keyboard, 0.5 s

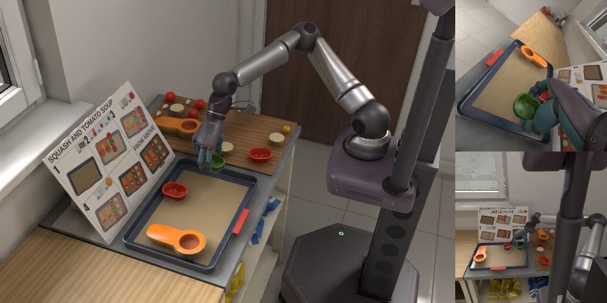R -36 987 1169, 1 100 0, -46 1 -89, 52, tips 15 12 124, 24 78 125, 6 78 125, -10 41 59, -22 41 54. Base. Camera 1080, 1 63 78, 100 -1 0

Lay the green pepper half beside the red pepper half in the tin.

> a26 f17 s72 q5 x15
